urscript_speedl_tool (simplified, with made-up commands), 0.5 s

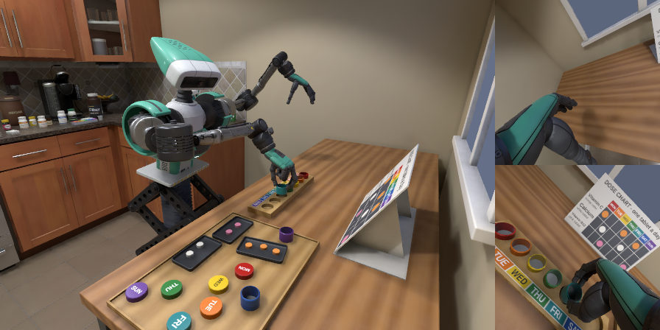R 126 398 895, -3 100 1, 92 3 -40, 32, tips 15 24 124, 24 70 125, 6 71 125, -10 43 56, -22 42 51. L 258 156 1334, 1 100 0, -100 1 1, 96, tips 15 12 123, 21 -106 124, 4 -106 125, -13 -107 122, -28 -104 102. Base. Camera 464, 0 34 94, 100 0 0

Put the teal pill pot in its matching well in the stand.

right: speedl(in_tool([0.000, 0.002, 0.039, 0.00, 0.00, 0.00]), a=5)
right: rq_move(209)
right: set_thumb([-0.002, -0.008, 0.002])
right: set_index([0.001, 0.003, 0.002])
right: set_middle([-0.001, 0.004, 0.002])
right: set_ring([0.000, 0.000, 0.000])
right: set_little([0.000, 0.000, 0.000])
left: speedl(in_tool([0.000, 0.000, 0.000, 0.00, 0.00, 0.00]), a=5)
left: rq_move(0)
left: set_thumb([0.000, 0.000, 0.000])
left: set_index([0.000, 0.000, 0.000])
left: set_middle([0.000, 0.000, 0.000])
left: set_ring([0.000, 0.000, 0.000])
left: set_little([0.000, 0.000, 0.000])
set_base([0.000, 0.000, 0.000])
